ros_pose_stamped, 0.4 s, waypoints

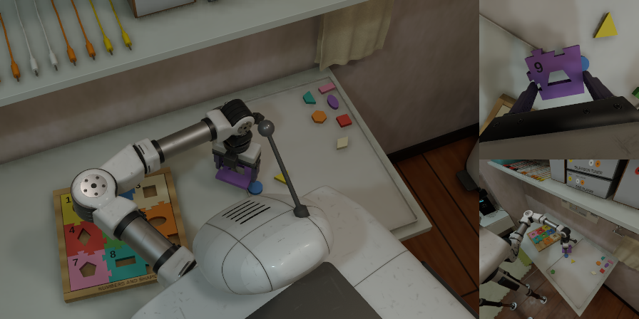R 589 -271 70, 1 -1 -100, -88 -48 -1, 87. Base. Camera -118 264 1426, 45 -34 -83, -60 -80 1
pose: {position: {x: 0.5889, y: -0.2710, z: 0.0705}, orientation: {x: -0.861, y: 0.509, z: -0.006, w: 0.000}}
gripper: {position: 0.0872}
base: {forward: 0.0000, left: 0.0000, turn_left: 0.000}

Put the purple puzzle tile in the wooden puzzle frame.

pose: {position: {x: 0.5829, y: -0.1249, z: 0.0683}, orientation: {x: -0.931, y: 0.365, z: -0.002, w: 0.002}}
gripper: {position: 0.0868}
base: {forward: -0.0001, left: 0.0000, turn_left: 0.000}
